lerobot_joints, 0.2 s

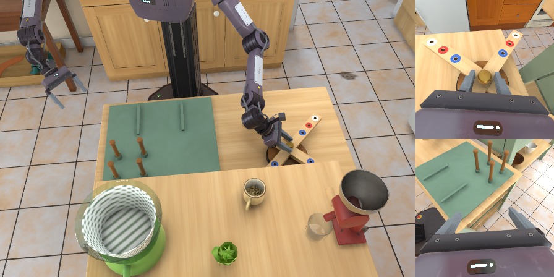R joints 81 76 -97 98 -40 25 -131, 528 -273 190, 31 64 -71, 92 -38 6, 110. L joints 21 44 -19 66 8 -84 -92, 512 631 95, -5 74 -67, 100 6 0, 44. Torso joints 693. Camera 1347 531 1268, -55 -16 -82, -23 97 -3
{"right_j1.pos": 80.8, "right_j2.pos": 76.1, "right_j3.pos": -96.7, "right_j4.pos": 97.9, "right_j5.pos": -39.6, "right_j6.pos": 25.1, "right_j7.pos": -131.1, "right_grip.pos": 100, "left_j1.pos": 21.1, "left_j2.pos": 44.3, "left_j3.pos": -18.8, "left_j4.pos": 66.4, "left_j5.pos": 7.7, "left_j6.pos": -84.1, "left_j7.pos": -91.7, "left_grip.pos": 40, "t1.pos": 692.6}

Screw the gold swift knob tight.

{"right_j1.pos": 80.8, "right_j2.pos": 76.1, "right_j3.pos": -96.7, "right_j4.pos": 97.9, "right_j5.pos": -39.6, "right_j6.pos": 25.1, "right_j7.pos": -131.2, "right_grip.pos": 100, "left_j1.pos": 20.5, "left_j2.pos": 42.8, "left_j3.pos": -14.3, "left_j4.pos": 66.4, "left_j5.pos": 5.9, "left_j6.pos": -83.9, "left_j7.pos": -93.3, "left_grip.pos": 40, "t1.pos": 692.6}
